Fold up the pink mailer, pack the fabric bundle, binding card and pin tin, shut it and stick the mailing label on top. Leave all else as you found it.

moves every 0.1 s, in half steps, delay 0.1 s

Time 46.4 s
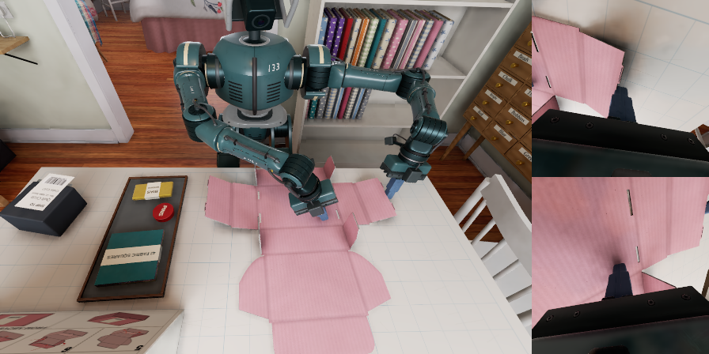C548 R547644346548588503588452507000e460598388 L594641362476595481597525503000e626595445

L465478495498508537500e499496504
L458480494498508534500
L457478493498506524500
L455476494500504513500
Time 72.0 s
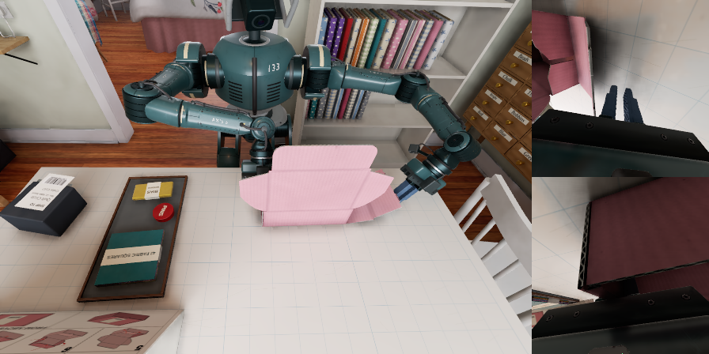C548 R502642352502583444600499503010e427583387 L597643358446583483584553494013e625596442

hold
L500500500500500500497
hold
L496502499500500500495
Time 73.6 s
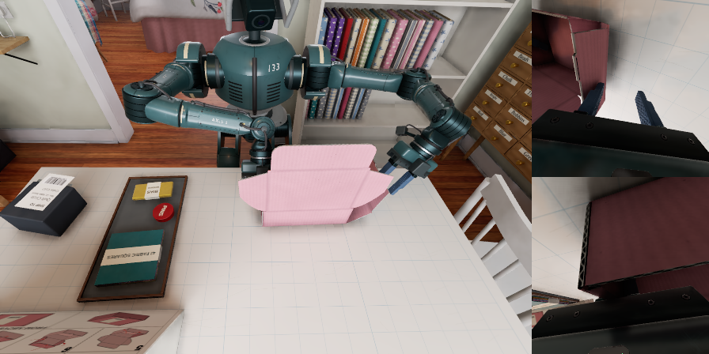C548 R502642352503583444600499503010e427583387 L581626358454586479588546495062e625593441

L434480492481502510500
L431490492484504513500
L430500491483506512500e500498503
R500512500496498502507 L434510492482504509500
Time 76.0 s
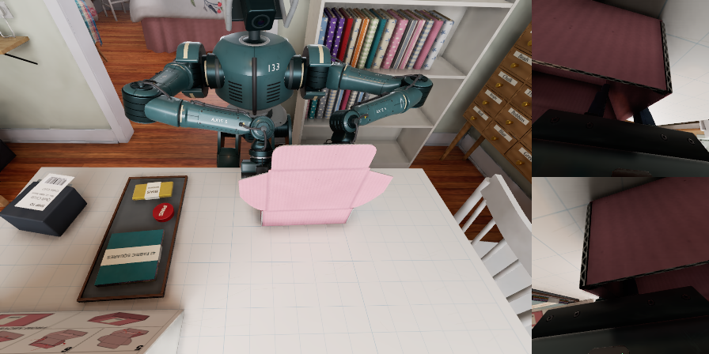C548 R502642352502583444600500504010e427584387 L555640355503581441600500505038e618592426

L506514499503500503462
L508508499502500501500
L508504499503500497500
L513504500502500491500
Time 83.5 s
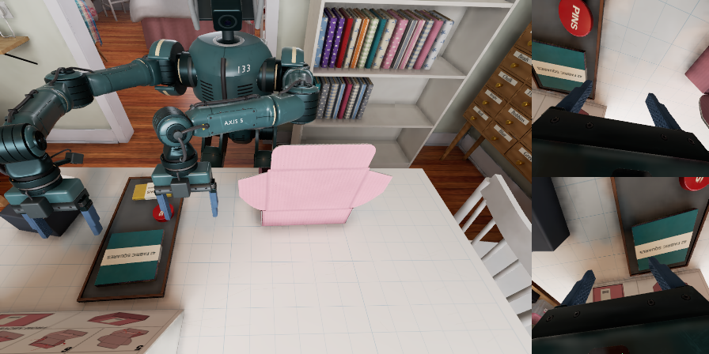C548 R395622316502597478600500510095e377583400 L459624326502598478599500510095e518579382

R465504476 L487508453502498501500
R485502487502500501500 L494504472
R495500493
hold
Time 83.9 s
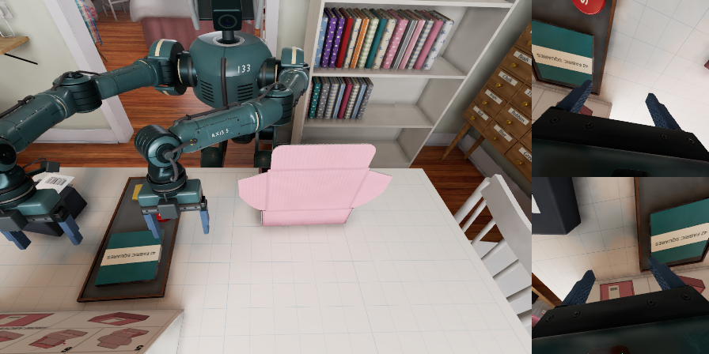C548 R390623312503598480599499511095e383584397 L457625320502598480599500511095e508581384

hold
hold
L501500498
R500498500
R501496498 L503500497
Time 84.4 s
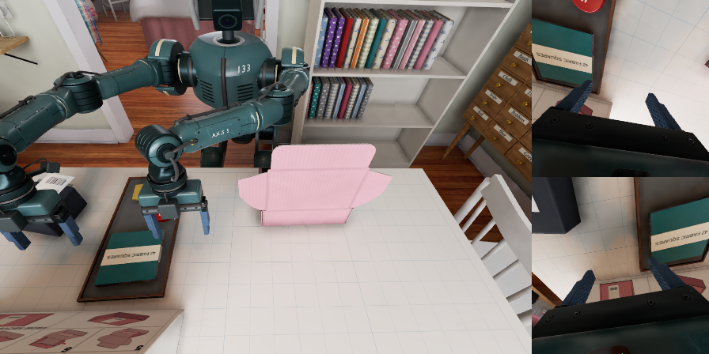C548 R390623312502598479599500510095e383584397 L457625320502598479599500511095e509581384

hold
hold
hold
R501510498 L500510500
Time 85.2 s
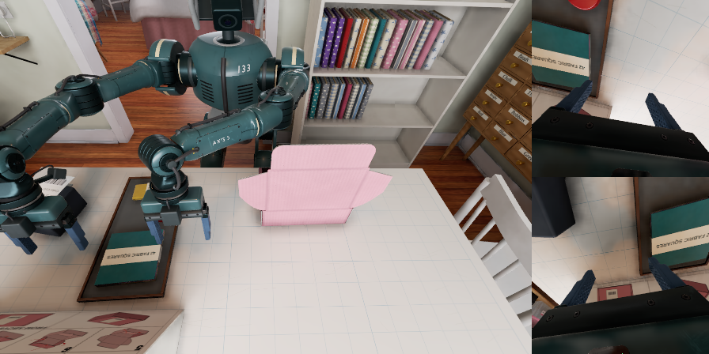C548 R392631311502598479599500510095e382588397 L457633319502598480599500510095e509585383

R507564498500502500500 L497562495
R506548499 L497546497
R506530499 L496530499
R510512500 L490514500
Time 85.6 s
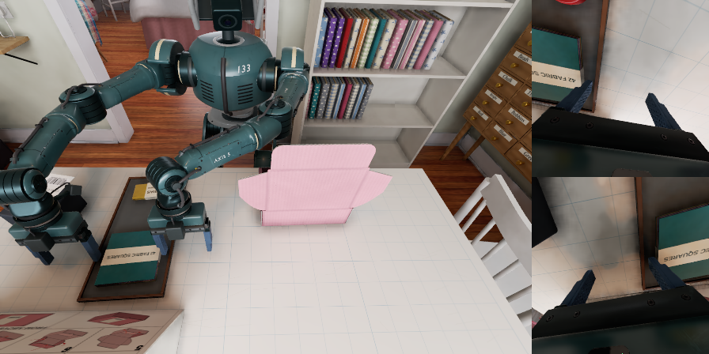C548 R393641311502598479600500509095e381593397 L456643318502598480600500510095e509591382

R517502501 L483504499
R519500502e503492497 L480500499
R517500501 L484500500
R517500501500498500500 L486500501
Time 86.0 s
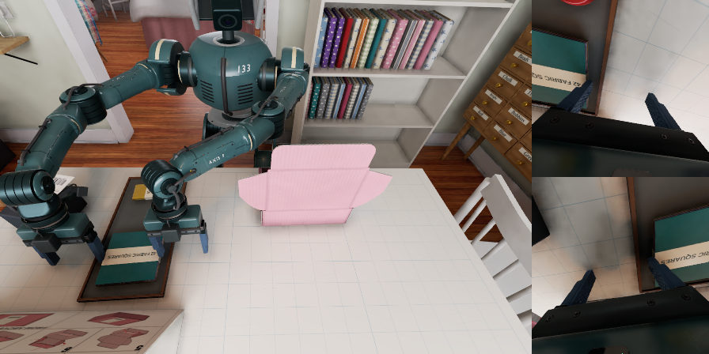C548 R395642311501598479600501509093e381592397 L454644318503598480599499510093e504592384

L486500501
hold
hold
R514494501 L487492503
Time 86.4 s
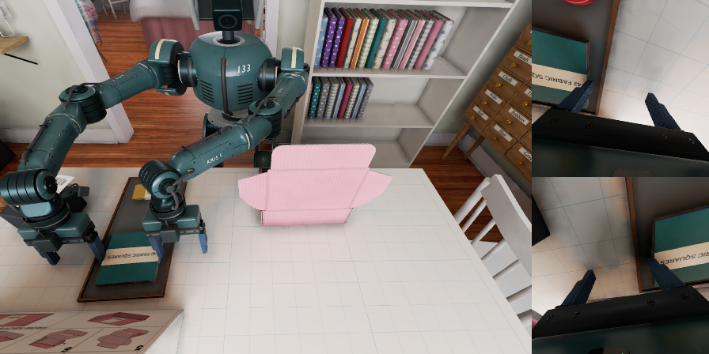C548 R395642311500598479600502509093e381592397 L454643318503598480599499510093e503592384

R514482501 L487482503
R514460501 L486462504
R516442503 L489442507
R522424511 L491424514e507454504
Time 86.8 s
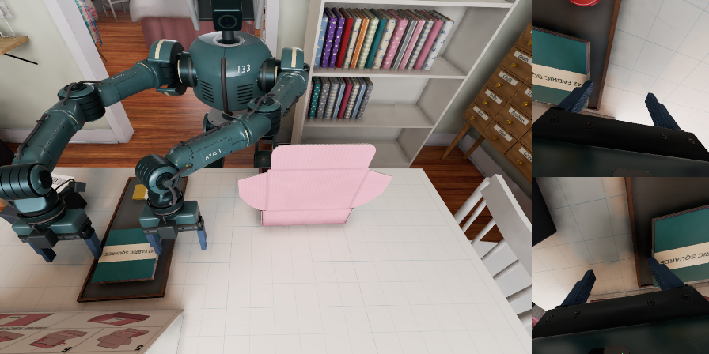C548 R395634312500598479600502509093e382589397 L454636318504598480599498510093e502588385

R526418522 L497416523
R534434541 L504434542
R541460557501500496500 L511460559499504504500
R548476568e448484538 L520476571
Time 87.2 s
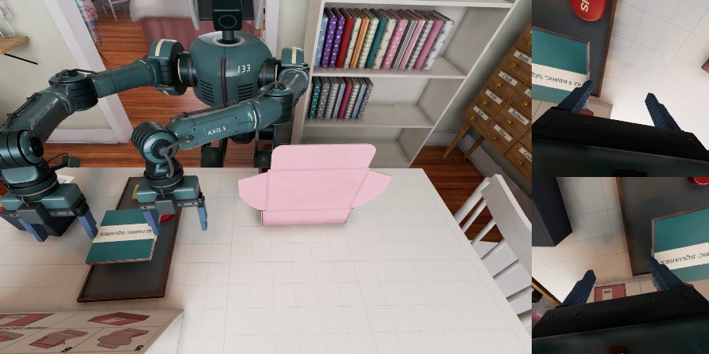C548 R399622320499598479600502508093e376583401 L457623325504598479599498510093e514579383

R552486582e447488539 L525486583502504504500
R556492593501498496500e448492540 L530494592502504504500
R557496594 L532498596
R559498595499500494500 L534500598502504504500e579490508
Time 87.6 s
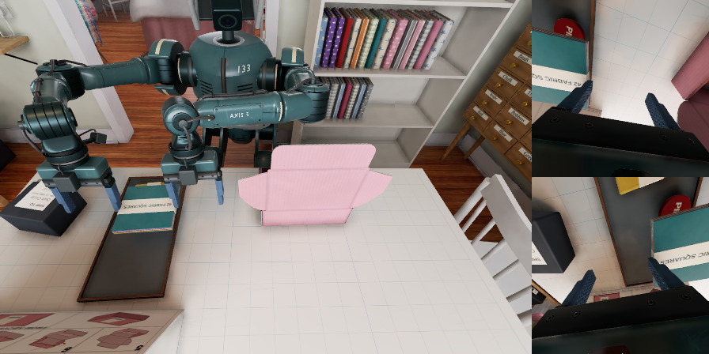C548 R407620338499598479600503507093e365581410 L466622343504598479600498509093e533577382

R560498594 L536498595e571490512
R565498588 L542498587502504504500e571494514
R578498575502500494500 L557498573
R592498558 L572498554502504504500
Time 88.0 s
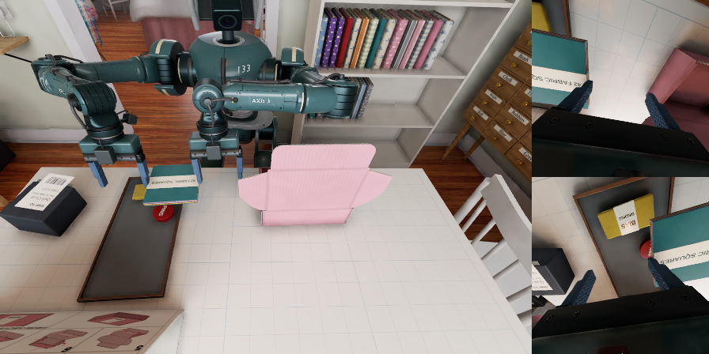C548 R419620356499598478600502506093e361580413 L478622361504598479600498508093e550575385

R606498538 L584498533
R611498519 L589498514
R615498509e574480452 L591500505
R616500505499500494500 L594500502502504504500
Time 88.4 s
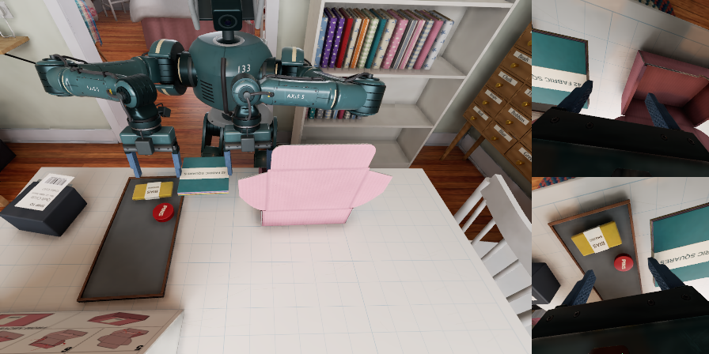C548 R439620361499598479600502506093e373577405 L498622365504598479600498507093e569578393

R617498503 L592498501e582514557
R617498503 L592498501
R617498503 L591498503
R617498503499500494500 L592498501
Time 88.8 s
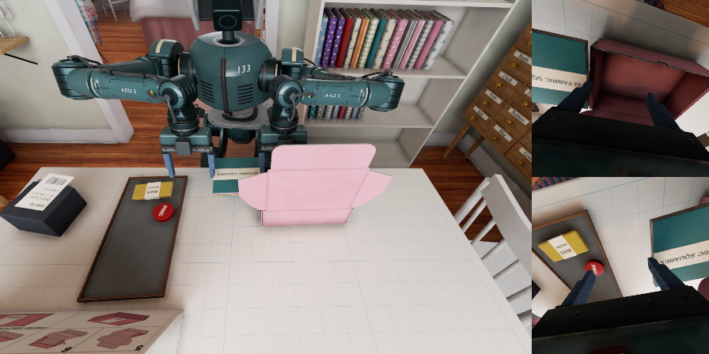C548 R461620361499598479600502505093e391574396 L520622365503598479600498506093e586582406

R617498503e599490478 L591498500499504504500
R617498503e598490485 L591498500
R617498500 L591498500
R612498499 L587500499
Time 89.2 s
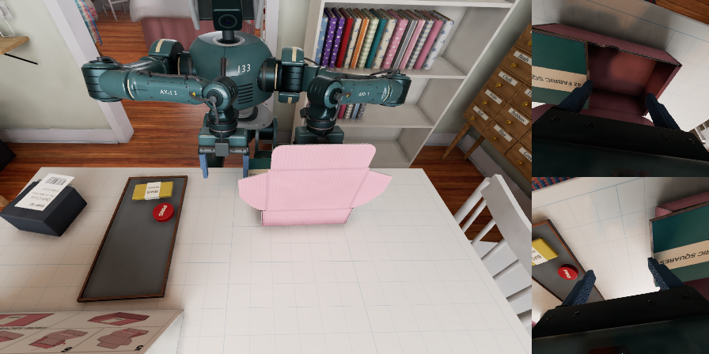C548 R483620361498598480600503504093e412573393 L542621364503598479600498505093e597587421

R604498500 L577500498
R588498503 L562498500
R566498502 L538498501
R543498502 L516500500
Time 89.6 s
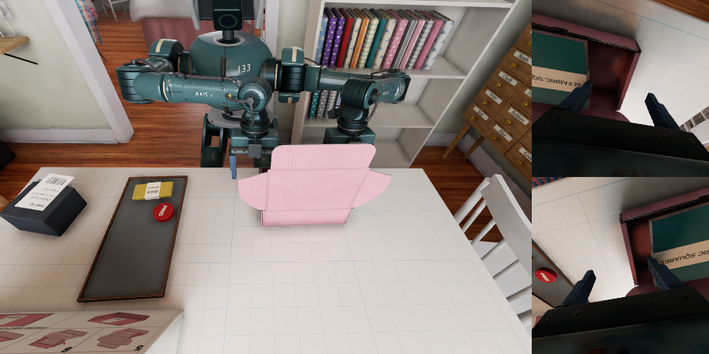C548 R499620360498598480600503504093e428574393 L557622364503598479600498506093e602590430

R526498503 L500500500
hold
hold
L486498501
R513502500 L487502500
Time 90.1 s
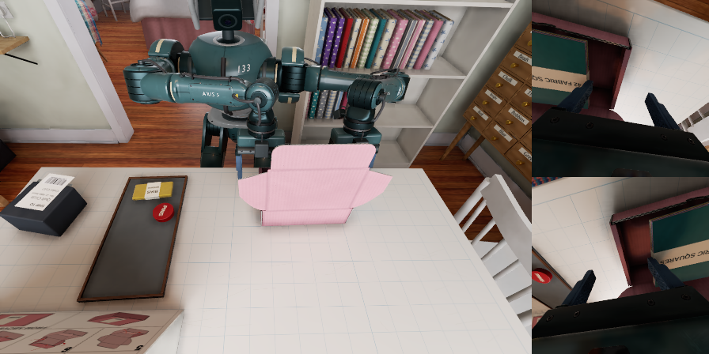C548 R500620360499598480600502504093e429574394 L559622364503598479600498506093e602590431

R515510497 L488510495
R518522491 L490522490
R519540490 L491540485
R518554491e507524495 L492554488
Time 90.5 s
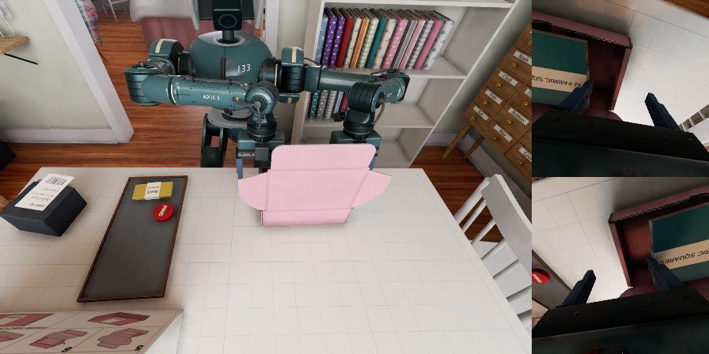C548 R501624358499598479600502504093e430577393 L559625362504598479600498506093e602591431

R515562497e502526494 L489562494501502506500
R514564501e501532493 L487564500
R513558503e499528494 L486558501
R513548506 L486548501
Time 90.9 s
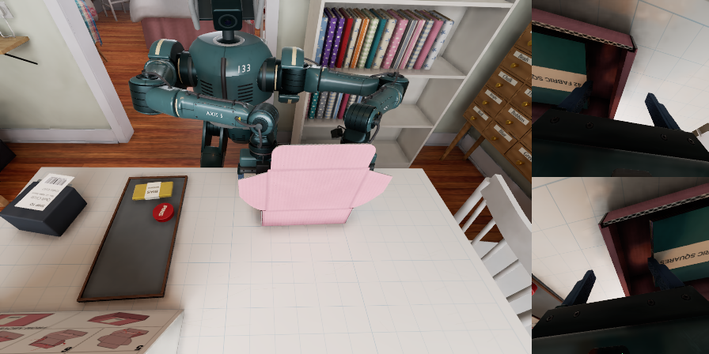C548 R501637357499598480600502504093e430583392 L560638361503598479600498506093e603594432

R513532506 L486532501
R510518503 L490518502
R502506501 L497506503
R496502502 L503506503
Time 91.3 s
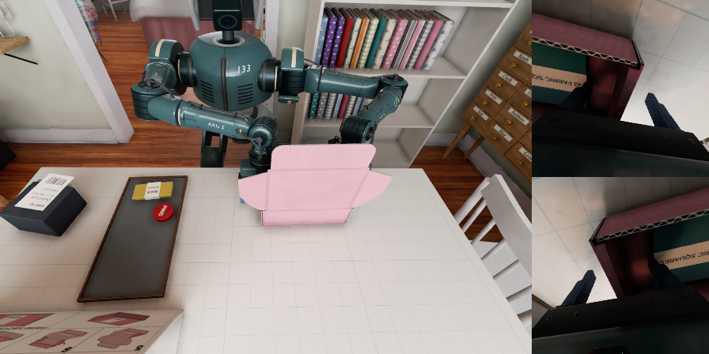C548 R501643357499598479600502504093e429585391 L560644361502598479600499506093e603595433

R497500500500498497500 L503504503
hold
R500500500
hold
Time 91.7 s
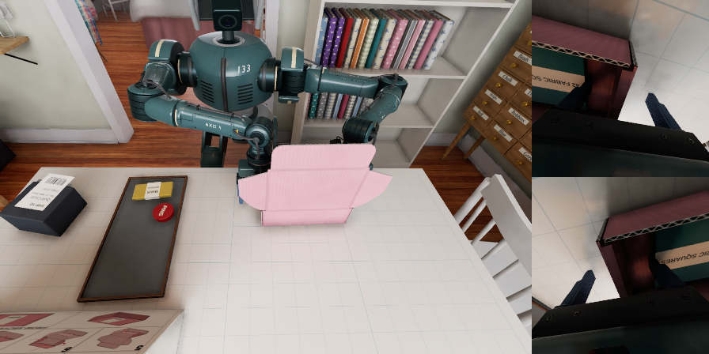C548 R500643357501598479600500505095e428585391 L560644361501598479600500505095e603595434

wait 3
L499500502
hold
hold
R494488501 L506488499
R490472500 L510472500
R490448500 L509448502
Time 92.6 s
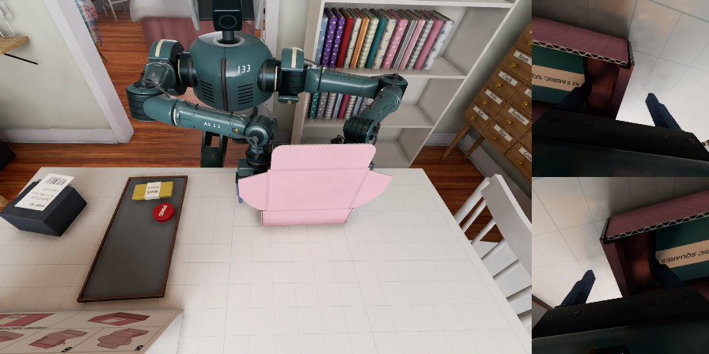C548 R499640357501598479600500505095e427584391 L561642361501598479600500505095e603595434

R496430499 L504430501
R498420499 L503422500e495480491
R493420502 L499422502
R466422519e464454509 L479428516496500499500
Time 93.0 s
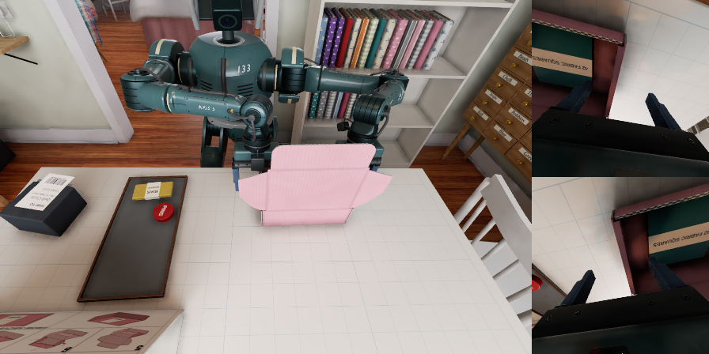C548 R498624358501598479600500505095e426576392 L562626361501598479600500505095e603591433

R434428536e428454508 L453438529491500498500
R400450534e396470507 L429454530488500498500
R378480519e381492509 L418474523488500498500
R373496509e378504516 L412488518490500500500
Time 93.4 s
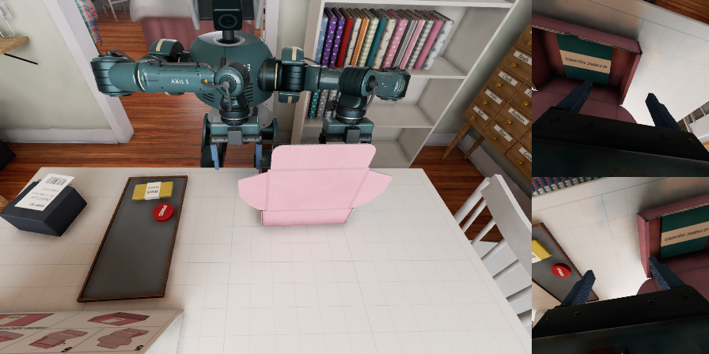C548 R475613364501598479600500505095e406570394 L546615368502595470600499505095e601588429

R383500510e391508522 L418494515492500501500
R411500507e417506522 L439498512493500502500
R442502504 L461498507494500501500
R472502503 L482500503
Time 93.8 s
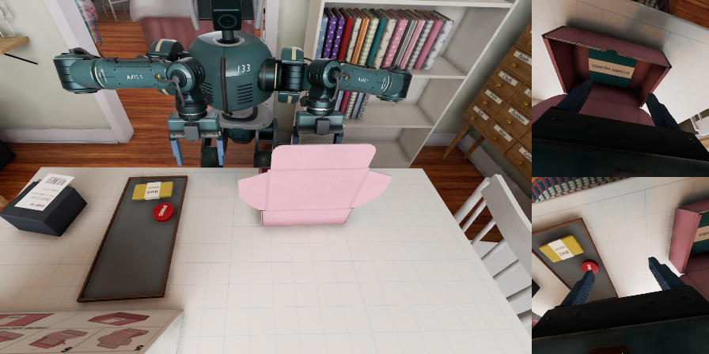C548 R459613365501598479600500505095e387571399 L535615370502594466600500505095e598585422

hold
hold
hold
hold
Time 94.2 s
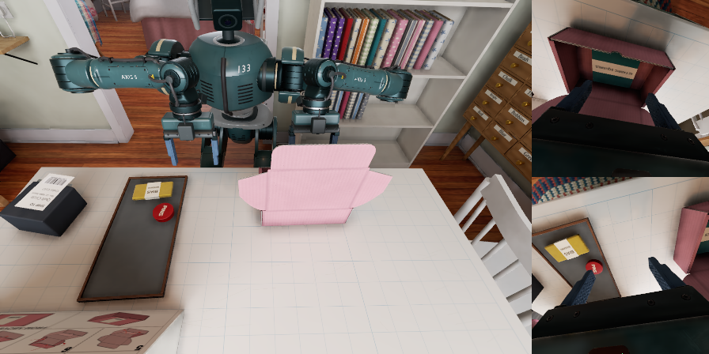C548 R458613365501598479600500505095e386571399 L534615370502594466600500505095e597585421

hold
B500503501
B500508503
B499514506
B499519508
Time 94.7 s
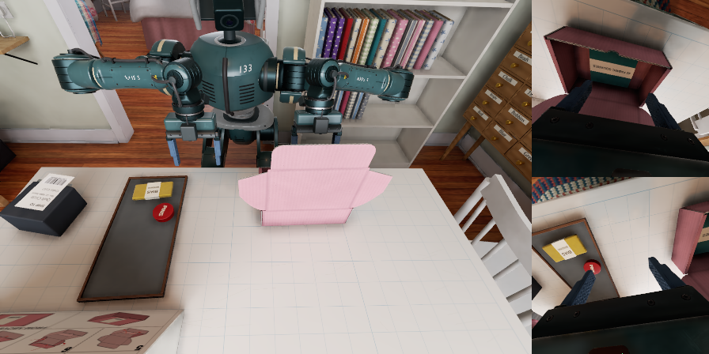C548 R462613365501598479600500506095e390571398 L538615370502594466600500506095e601585422

B499524510
B499528511
B498531513
B498533514
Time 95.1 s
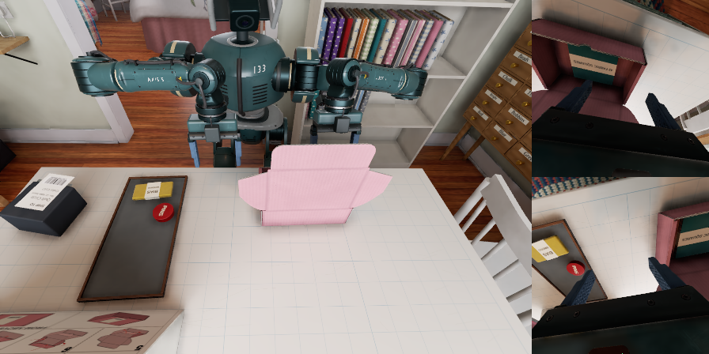C548 R478613364502598479600500509095e405571395 L553615372503594466600500509095e614585426

B498535514
B498536515
B498536515
B498536515
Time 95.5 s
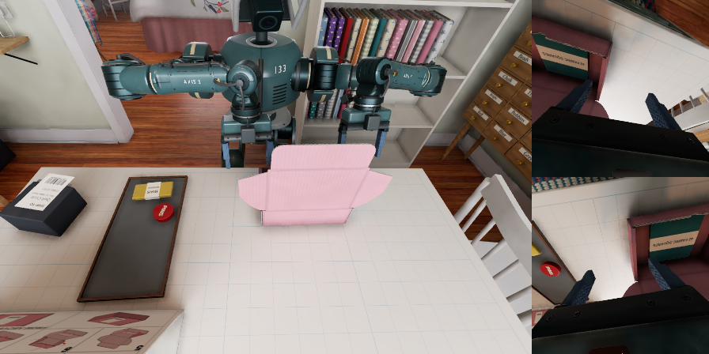C548 R498613365503598479599500514095e424571392 L573615376505594466599500514095e632585432

B499534514
B499531513
B499527511
B499524510
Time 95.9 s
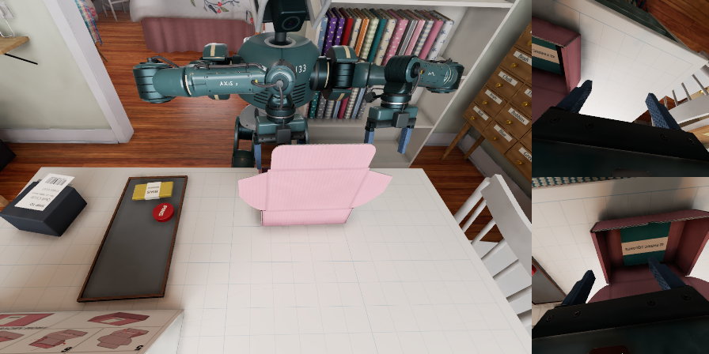C548 R516613365503598479598500518095e441571389 L591615379506594466598500517095e647585438

B499519508
B499514506
B499508503
hold
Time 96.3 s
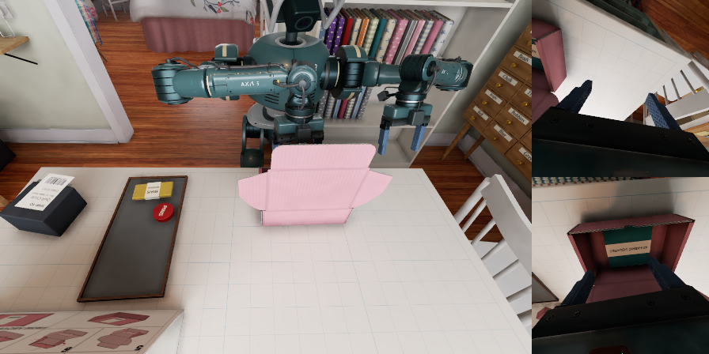C548 R525613366504598479598500520095e449571389 L599615381507594466598500519095e654585441

hold
R496500499500502500479
R482502500501508498500
R460506501501518498500
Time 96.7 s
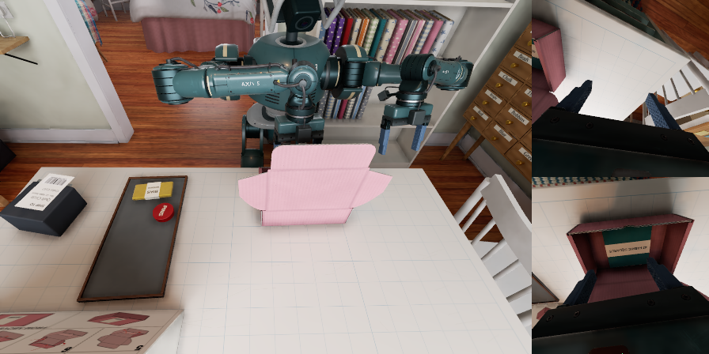C548 R522613366504598480599500515076e447571389 L599615381507594466598500519095e654585441

R423512499504534498500
R393516497505548497500
R376516499507554495500e400516542
R371518500508558496500e400516552
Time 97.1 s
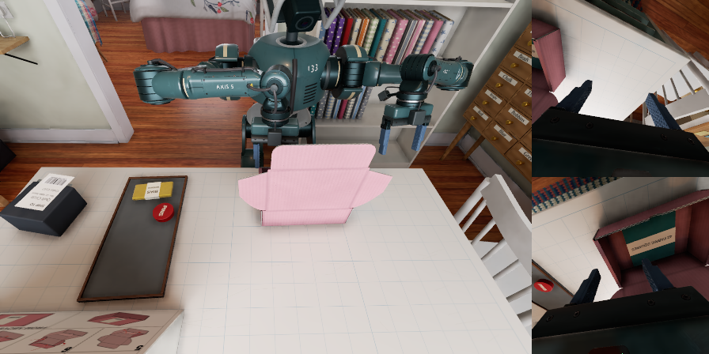C548 R502616366500598482599497485074e430574395 L599615381507594466598500519095e654585441

R371518500508558496500
R371518500508558496500
R371518500508558496500
R371518500508558496500
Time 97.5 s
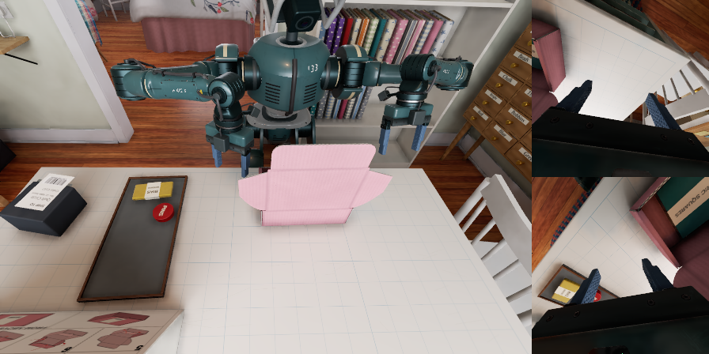C548 R474620365498599489583495444074e411580409 L599615381507594466598500519095e654585441

R371518500508558496500
R372518498507558498500e447520570
R371518500507560498500
R375516501505558497500
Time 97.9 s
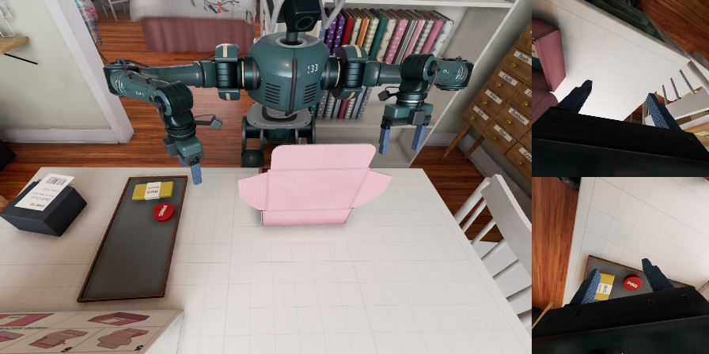C548 R446624365498600495551497414074e399586424 L599615381507594466598500519095e654585441

R386516500505552497500
R400514498505544497500
R429510498504532498500
R459506500503520500500
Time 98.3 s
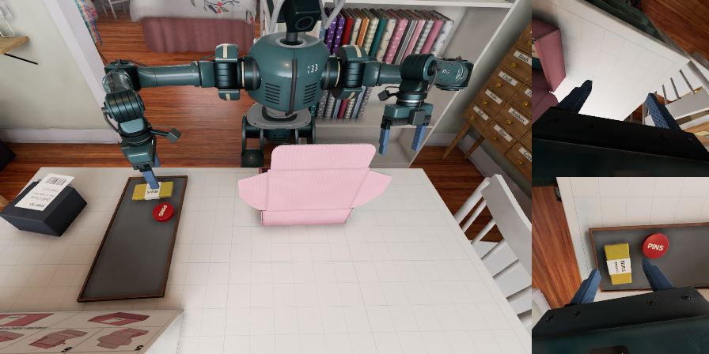C548 R425627365501600500520500402074e395590432 L599615381507594466598500519095e654585441

R483502499
hold
hold
R500498500
R500500500
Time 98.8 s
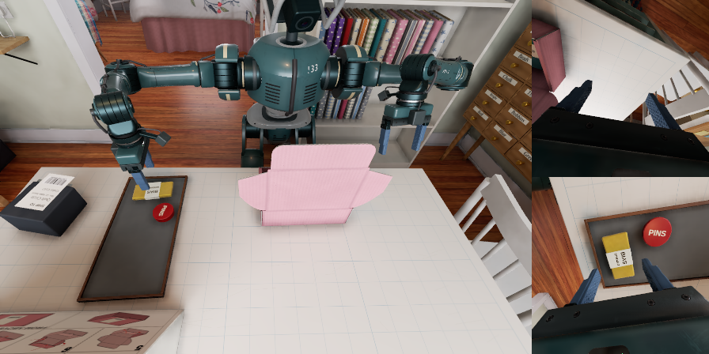C548 R423627365500600500516500401074e395590433 L599615381507594466598500519095e654585441

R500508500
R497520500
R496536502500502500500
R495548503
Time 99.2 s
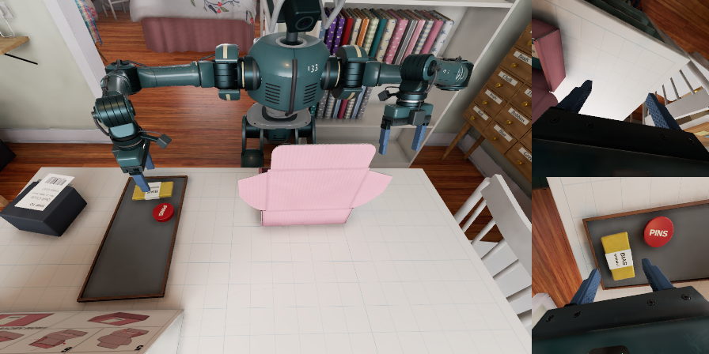C548 R422631365500600500516500401074e394591434 L599615381507594466598500519095e654585441

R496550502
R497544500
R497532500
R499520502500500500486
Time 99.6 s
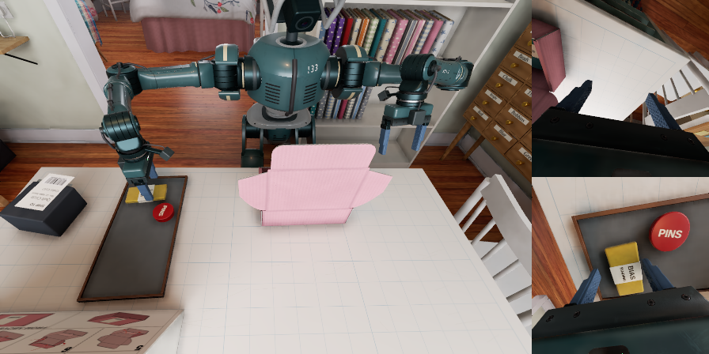C548 R421641365500600500515500401074e394593435 L599615381507594466598500519095e654585441

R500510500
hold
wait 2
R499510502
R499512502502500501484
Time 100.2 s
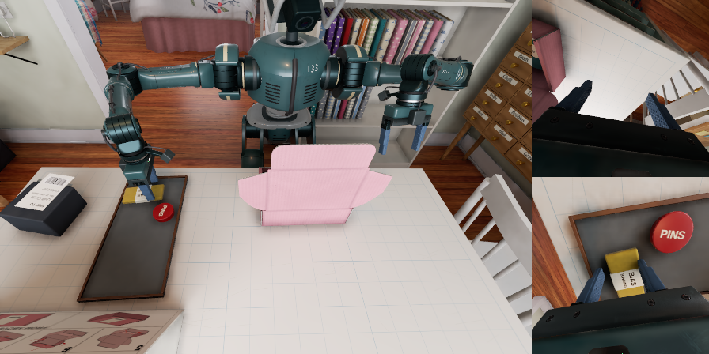C548 R422641365500600499515499401060e394593435 L599615381507594466598500519095e654585441

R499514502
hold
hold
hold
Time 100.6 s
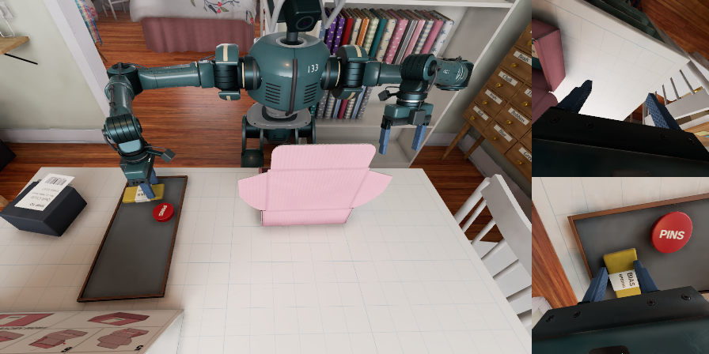C548 R422641365500600499515499401044e393593435 L599615381507594466598500519095e654585441

hold
R499502502
R496490502503500500532
R485476496
R475466492500498500500
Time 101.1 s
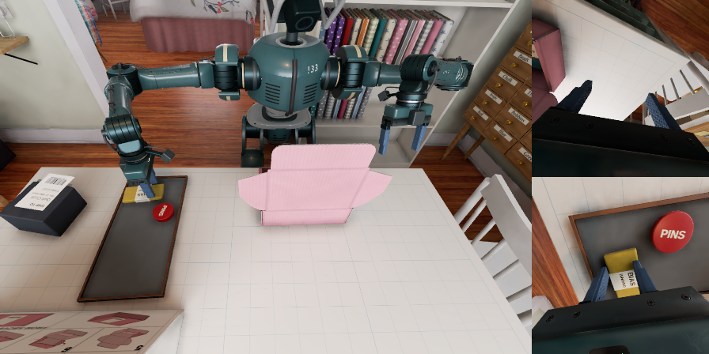C548 R420639365500600500515500401055e394593435 L599615381507594466598500519095e654585441

R472476490
R474488491
R485496496
R496498499
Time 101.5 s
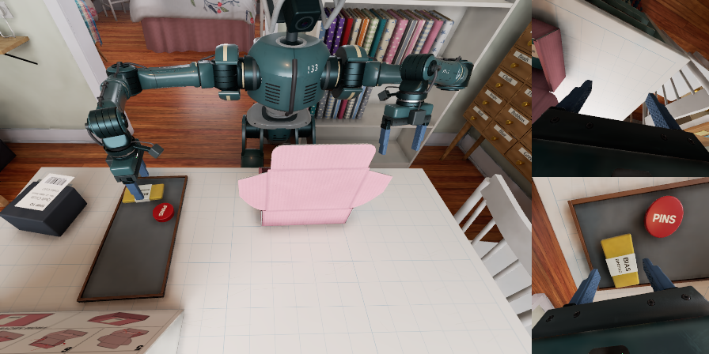C548 R415636363501600500516500401076e394593435 L599615381507594466598500519095e654585441

Re501494498
hold
hold
R500508500
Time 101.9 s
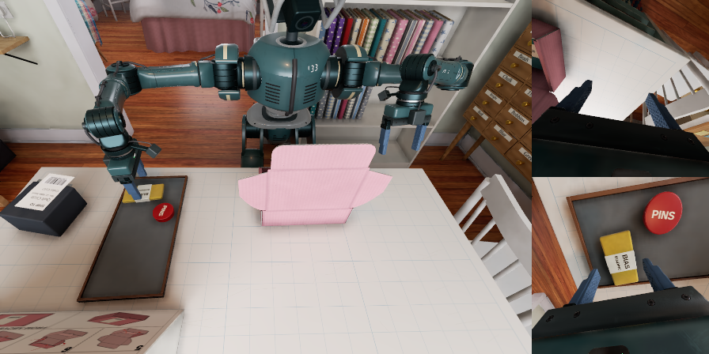C548 R415636363500600500516500401076e394592435 L599615381507594466598500519095e654585441

R500516500
R501526498
R500534497
R500530497
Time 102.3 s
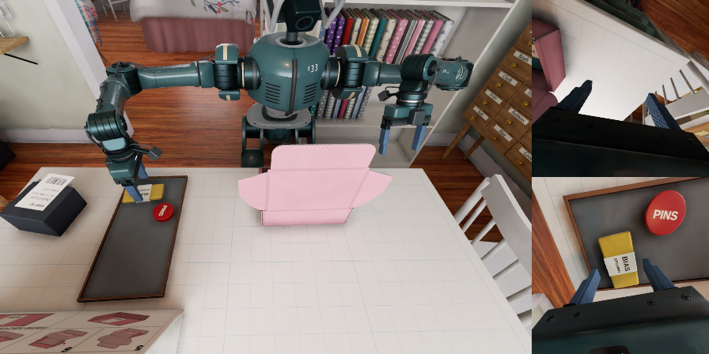C548 R415640363500600500516500401076e394593435 L599615381507594466598500519095e654585441

R500518500
R500508500
R500504500500500500468
hold
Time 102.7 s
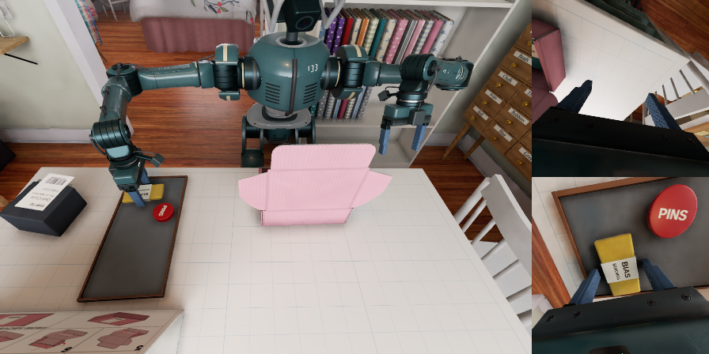C548 R415643363500600500516500401076e394593435 L599615381507594466598500519095e654585441

hold
hold
hold
hold
